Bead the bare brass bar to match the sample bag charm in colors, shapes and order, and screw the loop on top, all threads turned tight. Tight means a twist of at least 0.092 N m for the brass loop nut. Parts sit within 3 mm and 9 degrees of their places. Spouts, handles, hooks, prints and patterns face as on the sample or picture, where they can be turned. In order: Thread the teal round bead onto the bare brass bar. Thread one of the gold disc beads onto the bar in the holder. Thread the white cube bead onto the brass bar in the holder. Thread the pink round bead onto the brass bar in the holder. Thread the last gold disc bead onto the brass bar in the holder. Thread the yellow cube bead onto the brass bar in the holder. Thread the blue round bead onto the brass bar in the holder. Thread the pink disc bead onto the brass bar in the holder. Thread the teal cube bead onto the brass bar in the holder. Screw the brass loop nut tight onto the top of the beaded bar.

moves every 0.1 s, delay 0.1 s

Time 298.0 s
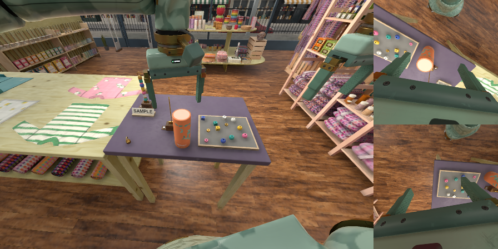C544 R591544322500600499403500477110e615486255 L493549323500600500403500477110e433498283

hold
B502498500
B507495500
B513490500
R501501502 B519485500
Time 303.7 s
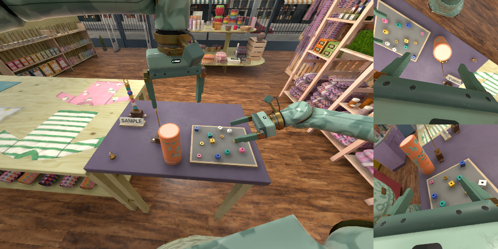C544 R543595333412548498508518598110e629545277 L493549323500600501403500477110e433498283

R495527489511477488500
R498523492510479489500
R500520494508482490500
R501516496507485491500
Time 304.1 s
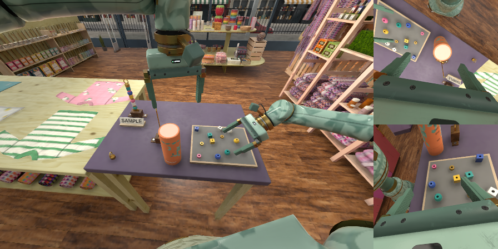C544 R542605329424562481479505598110e625548284 L493549323500600500403500477110e433498283

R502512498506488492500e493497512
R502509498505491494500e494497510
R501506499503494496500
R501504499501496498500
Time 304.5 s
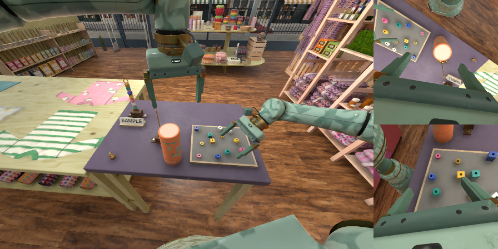C544 R543610329433570475465500594110e623548288 L493549323500600500403500477110e433498283

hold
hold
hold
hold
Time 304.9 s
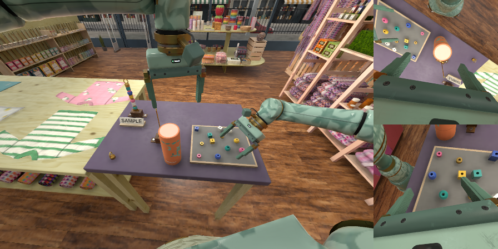C544 R543610329434570474464500593110e622548289 L493549323500600500403500477110e433498283

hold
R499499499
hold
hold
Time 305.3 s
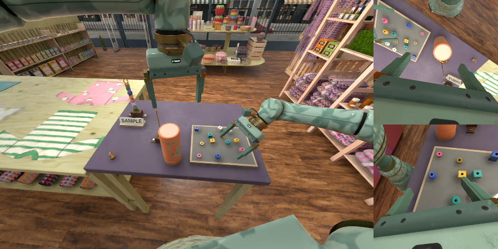C544 R543610329434570474464500593110e622548289 L493549323500600500403500477110e433498283

hold
R502501506501500500460
R504502513501500500460
R505505519500500500460
R505508522500500500467
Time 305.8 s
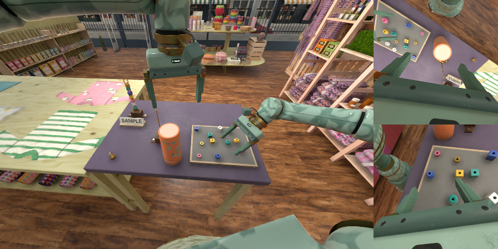C544 R544611332434571475464500593070e620549291 L493549323500600500403500477110e433498283

R505509520
R504508516
R502504508
hold
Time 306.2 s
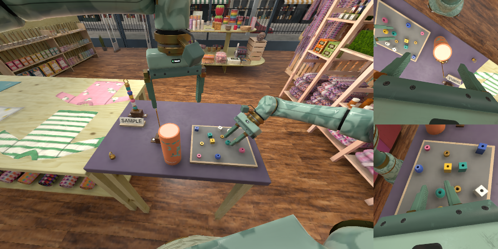C544 R546614340434570474464500593038e617551295 L493549323500600500403500477110e433498283

R500500500
hold
R500501500
R500506500
R500513500
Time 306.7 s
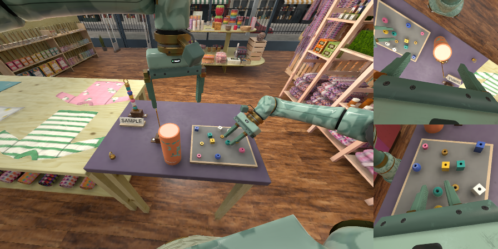C544 R546615341434571475464500593038e616551295 L493549323500600500403500477110e433498283

R500515500
R500513500
R500508499
R500504499
